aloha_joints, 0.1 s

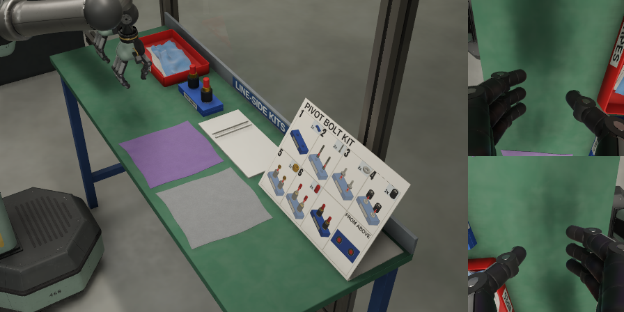R joints 115 53 -119 124 -74 7 -20, 439 -264 141, 0 1 -100, -100 3 0, 47, tips 0 -33 145, 23 32 147, 0 32 147, -23 32 146. L joints 108 -2 -108 97 -70 16 8, 444 -78 141, 0 1 -100, 100 -1 0, 48, tips 0 33 145, 23 -31 147, 0 -32 147, -23 -32 147. Torso joints 743. Base. Camera -167 -1886 1224, 40 65 -64, 85 -52 0
[1.891, -0.036, -1.888, 1.686, -1.214, 0.281, 0.142, 0.38, 0.000, 0.033, 0.145, 0.023, -0.031, 0.147, 0.000, -0.032, 0.147, -0.023, -0.032, 0.147, 2.006, 0.923, -2.071, 2.162, -1.300, 0.130, -0.351, 0.38, 0.000, -0.033, 0.145, 0.023, 0.032, 0.147, 0.000, 0.032, 0.147, -0.023, 0.032, 0.146, 0.743, 0.000, 0.000, 0.000]

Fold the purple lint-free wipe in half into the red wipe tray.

[1.889, -0.046, -1.881, 1.687, -1.216, 0.281, 0.154, 0.38, 0.000, 0.033, 0.145, 0.023, -0.032, 0.147, 0.000, -0.032, 0.147, -0.023, -0.032, 0.147, 2.009, 0.938, -2.073, 2.174, -1.307, 0.128, -0.354, 0.38, 0.000, -0.034, 0.145, 0.023, 0.032, 0.146, 0.000, 0.032, 0.147, -0.023, 0.032, 0.146, 0.743, 0.000, 0.000, 0.000]
